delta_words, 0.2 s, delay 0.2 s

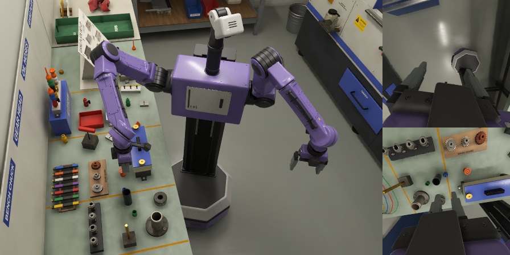R -198 1126 731, -4 100 -1, -23 0 97, 26. L 526 1105 737, 0 100 0, -99 0 14, 94. Base. Camera 1351, 4 76 64, 100 -6 0

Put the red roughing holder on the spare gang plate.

R left 122 down 14 near 13 tipnear 1 tipleft 4 L right 0 B500500500
